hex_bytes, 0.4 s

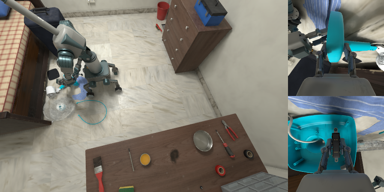R -1003 1545 855, -47 74 -48, 69 -4 -73, 23. L -1028 1479 798, -5 88 48, -69 32 -65, 46. Base. Camera 1640, 7 92 37, 100 -7 0

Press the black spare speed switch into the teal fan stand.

800800800800800800FE07FF8098007F67F9812A33800800800
